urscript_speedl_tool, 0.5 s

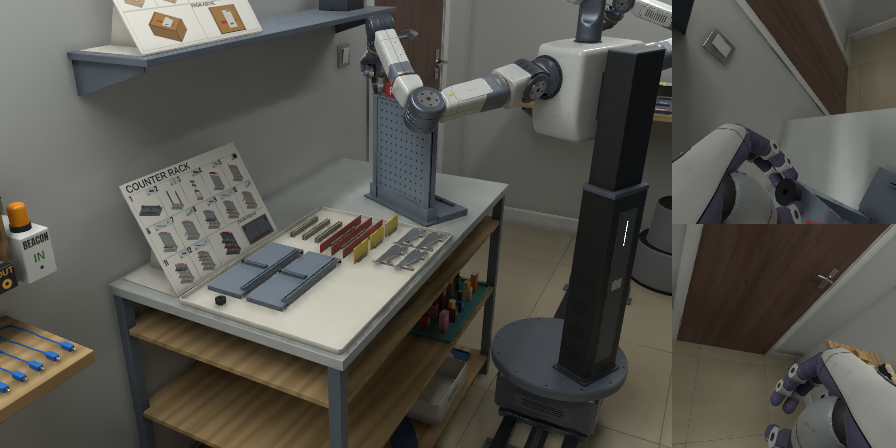R 920 396 2423, -4 100 0, -50 -2 86, 17, tips 15 31 125, 24 63 125, 6 63 126, -10 40 66, -22 38 59. L 127 424 2029, 0 100 0, 11 0 -99, 18, tips 16 -30 124, 24 -62 125, 6 -63 125, -10 -43 56, -22 -42 51. Base. Camera 791, -1 40 92, 100 2 0

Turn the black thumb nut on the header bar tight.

speedl(in_tool([0.000, 0.000, 0.000, 0.00, 0.00, 0.00]), a=5) # right
rq_move(211) # right
set_thumb([0.000, 0.000, 0.000]) # right
set_index([0.000, 0.000, 0.000]) # right
set_middle([0.000, 0.000, 0.000]) # right
set_ring([0.000, 0.000, 0.000]) # right
set_little([0.000, 0.000, 0.000]) # right
speedl(in_tool([0.000, 0.001, 0.000, 0.00, 0.01, 0.96]), a=5) # left
rq_move(247) # left
set_thumb([-0.001, -0.002, -0.001]) # left
set_index([0.000, 0.002, -0.002]) # left
set_middle([0.000, 0.002, -0.001]) # left
set_ring([0.000, 0.000, 0.000]) # left
set_little([0.000, 0.000, 0.000]) # left
set_base([0.000, 0.000, 0.000])
